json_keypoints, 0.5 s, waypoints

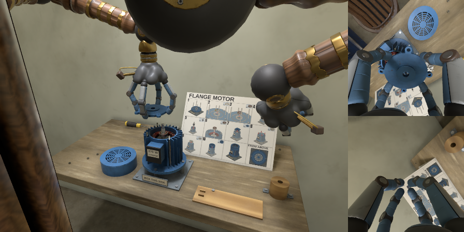R 579 -413 289, 78 -26 -57, 12 95 -27, 19, tips 0 -19 179, 19 0 178, 0 19 178, -20 0 178. L 547 61 273, 0 1 -100, -11 99 1, 109, tips 0 60 179, 62 0 179, 0 -68 179, -67 0 179. Base. Camera -138 -316 569, 85 35 -39, 37 -93 -2
{"right": {"points": [486.2, -380.9, 357.1, 577.1, -431.2, 293.9, 581.9, -393.9, 283.2], "thumb": [0.0, -19.3, 178.6], "index": [19.1, -0.2, 178.4], "middle": [0.2, 19.3, 178.3], "ring": [-19.6, -0.5, 178.3]}, "left": {"points": [547.4, 60.3, 393.2, 540.2, 125.4, 273.7, 554.0, -2.9, 272.7], "thumb": [0.0, 60.4, 178.6], "index": [61.9, 0.3, 178.5], "middle": [0.3, -68.2, 178.6], "ring": [-66.6, -0.2, 178.6]}, "base": [0.0, 0.0, 0.000]}

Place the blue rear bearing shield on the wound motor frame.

{"right": {"points": [486.5, -380.5, 356.8, 577.4, -430.7, 293.6, 582.2, -393.4, 282.8], "thumb": [0.0, -19.4, 178.6], "index": [19.4, -0.2, 178.5], "middle": [0.2, 19.3, 178.2], "ring": [-19.9, -0.4, 178.4]}, "left": {"points": [536.0, 14.7, 370.5, 530.1, 71.4, 250.4, 540.6, -42.3, 250.5], "thumb": [0.0, 52.2, 177.0], "index": [47.9, 0.0, 176.0], "middle": [-0.1, -54.9, 176.8], "ring": [-52.1, -0.3, 176.9]}, "base": [0.0, 0.1, 0.000]}
